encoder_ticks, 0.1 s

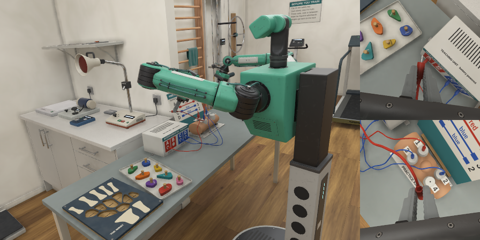R joints 105 61 -101 94 -77 68 -40, 661 -342 322, 28 30 -91, 93 -34 17, 11. L joints 110 31 -108 113 78 -93 122, 581 156 312, 37 34 -86, 67 -74 0, 11. Torso joints 715. Base. Camera -450 1097 747, 69 -65 -34, -70 -71 -8
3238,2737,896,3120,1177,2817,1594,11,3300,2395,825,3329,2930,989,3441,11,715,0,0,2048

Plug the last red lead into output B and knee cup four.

3176,2758,909,3102,1211,2719,1569,0,3257,2382,793,3325,2863,1057,3401,0,715,0,0,2048
